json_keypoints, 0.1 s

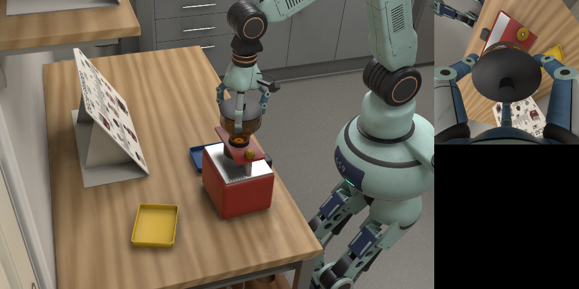R 426 -13 288, 0 -1 -100, 100 -1 0, 99, tips 0 -60 147, 49 28 147, -49 27 147. Base. Camera 895 928 1002, -31 -73 -61, -92 38 2
{"arm": {"points": [425.6, -12.5, 408.5, 366.3, -13.0, 288.4, 485.4, -13.8, 288.6], "thumb": [0.0, -59.8, 147.2], "index": [49.4, 27.7, 146.8], "middle": [-49.2, 27.4, 146.8]}, "base": [0.0, 0.0, 0.000]}

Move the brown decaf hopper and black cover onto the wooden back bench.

{"arm": {"points": [425.9, -13.2, 423.0, 374.0, -13.7, 302.9, 478.2, -14.4, 303.1], "thumb": [0.0, -47.0, 147.0], "index": [27.8, 15.9, 144.4], "middle": [-27.7, 16.7, 144.8]}, "base": [-0.1, 0.0, 0.000]}
